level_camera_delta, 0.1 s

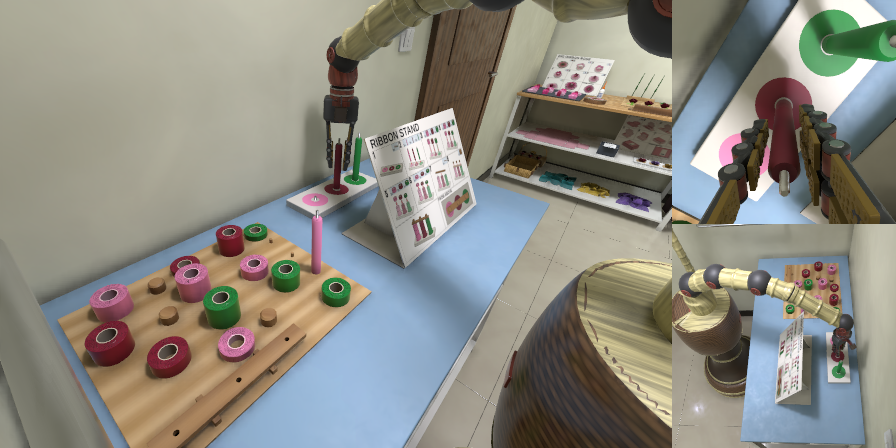R 25 366 883, 0 100 -1, 100 0 -3, 30. Base. Camera 1262, 3 55 83, 100 -5 0

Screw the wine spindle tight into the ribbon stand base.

R499500499500462500482 B500500500
